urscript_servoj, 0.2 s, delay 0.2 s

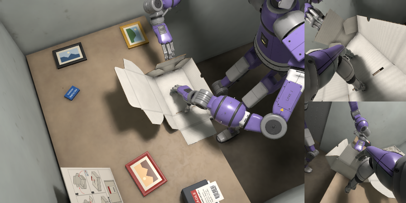R joints 49 53 -26 100 101 -80 -64, 426 -203 937, 0 18 -98, 2 98 18, 96, tips 15 -12 123, 22 104 124, 4 105 125, -13 106 122. L joints 66 38 -71 99 69 -46 -47, 449 26 815, 27 -3 -96, 4 100 -2, 96, tips 16 11 122, 21 -103 125, 5 -106 125, -13 -107 122. Torso joints 465. Base. Camera 835 549 2092, -18 -41 -90, -91 41 0
servoj([0.8630, 0.9253, -0.4586, 1.7437, 1.7672, -1.3944, -1.1218]) # right
rq_move(0) # right
set_thumb([0.015, -0.012, 0.123]) # right
set_index([0.022, 0.104, 0.124]) # right
set_middle([0.004, 0.105, 0.125]) # right
set_ring([-0.013, 0.106, 0.122]) # right
servoj([1.1545, 0.6616, -1.2460, 1.7329, 1.1964, -0.7967, -0.8207]) # left
rq_move(0) # left
set_thumb([0.016, 0.011, 0.122]) # left
set_index([0.021, -0.103, 0.125]) # left
set_middle([0.005, -0.106, 0.125]) # left
set_ring([-0.013, -0.107, 0.122]) # left
set_torso([0.465])
set_base([0.000, 0.000, 0.0000])

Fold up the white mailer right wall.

servoj([0.7453, 0.9203, -0.3188, 1.4222, 2.0249, -1.4985, -1.5103]) # right
rq_move(89) # right
set_thumb([0.015, 0.008, 0.124]) # right
set_index([0.021, 0.081, 0.125]) # right
set_middle([0.004, 0.083, 0.125]) # right
set_ring([-0.013, 0.086, 0.122]) # right
servoj([1.1404, 0.6633, -1.2476, 1.7040, 1.2299, -0.7740, -0.8698]) # left
rq_move(30) # left
set_thumb([0.019, 0.008, 0.123]) # left
set_index([0.022, -0.090, 0.128]) # left
set_middle([0.004, -0.106, 0.125]) # left
set_base([0.000, 0.000, -0.0001])
